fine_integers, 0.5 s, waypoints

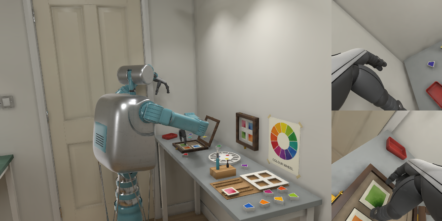R 504 72 42, 0 0 -100, 30 95 0, 42, tips 15 8 125, 15 86 126, 6 43 74. L 550 380 373, 0 0 -100, -100 0 0, 96, tips 15 12 123, 21 -106 124, 4 -106 125. Base. Camera -629 -1401 622, 55 81 -18, 82 -57 -5
50439,7229,4201,4768,31047,-10,4193,1478,783,12466,1476,8603,12567,601,4350,7395,55045,38002,37292,22211,-22197,20,9600,1521,1199,12310,2116,-10567,12423,410,-10621,12529,0,0,0

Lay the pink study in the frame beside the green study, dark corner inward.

43932,-5607,8863,4768,31051,-9,4820,1480,338,12464,1477,8922,12563,602,4352,7408,55036,38012,37331,22212,-22199,20,9600,1521,1199,12310,2116,-10567,12423,410,-10621,12529,0,-19,-1
